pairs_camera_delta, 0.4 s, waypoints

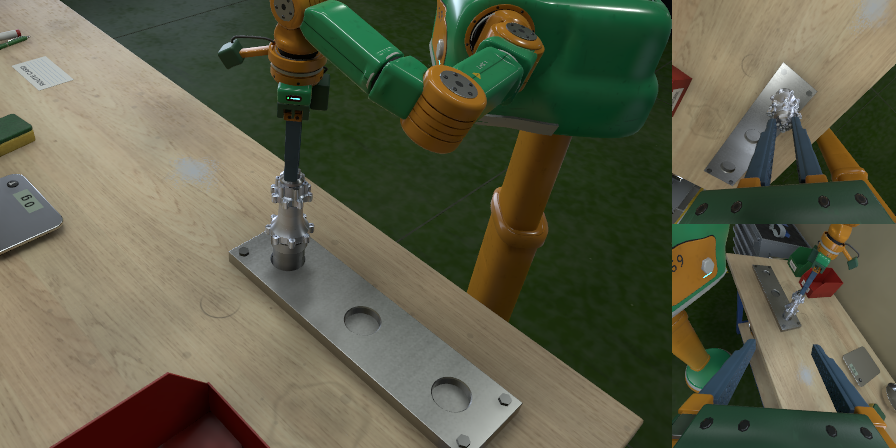R -35 -397 1055, -1 98 -18, -90 -9 -43, 80. L -60 -79 879, -9 75 66, 3 -66 75, 21. Camera 1628, 8 -74 -66

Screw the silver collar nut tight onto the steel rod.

R: position x=-1 y=+0 z=+0 | L: position x=+0 y=+3 z=+3 rotation rx=-4.1 ry=+36.6 rz=+31.7 grip=-21
